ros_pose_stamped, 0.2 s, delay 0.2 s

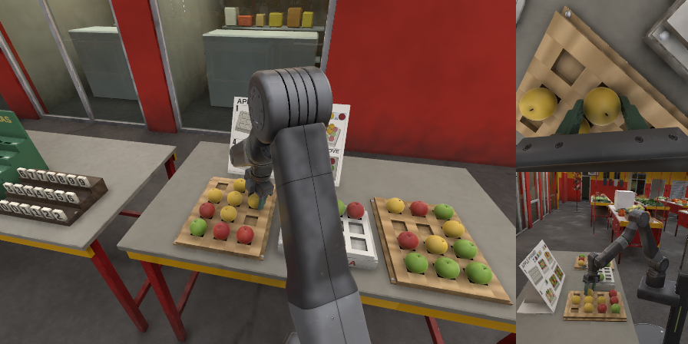R 439 424 25, 6 17 -98, -37 -91 -18, 55. Base. Camera -96 52 626, 67 45 -59, 56 -83 0
pose: {position: {x: 0.4391, y: 0.4244, z: 0.0245}, orientation: {x: -0.977, y: 0.191, z: -0.013, w: 0.092}}
gripper: {position: 0.0549}
base: {forward: 0.0000, left: 0.0000, turn_left: 0.000}

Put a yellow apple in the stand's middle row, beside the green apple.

pose: {position: {x: 0.4384, y: 0.3970, z: 0.0878}, orientation: {x: -0.978, y: 0.191, z: -0.013, w: 0.083}}
gripper: {position: 0.0519}
base: {forward: 0.0001, left: 0.0001, turn_left: 0.000}
